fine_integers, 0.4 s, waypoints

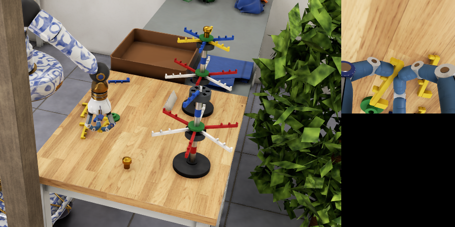R 473 -122 38, 0 -1 -100, -100 8 0, 6, tips 0 -16 132, 5 6 131, -6 6 130. Base. Camera 1071 -1540 1132, -19 82 -55, 96 27 7
47262,-12192,3791,21244,-22975,108,575,0,-1569,13228,547,607,13053,-621,618,13014,0,0,0

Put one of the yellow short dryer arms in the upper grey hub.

53343,-14100,17442,18484,-23213,4226,16,0,-321,12389,-563,-320,11999,430,-207,12049,14,-1,0
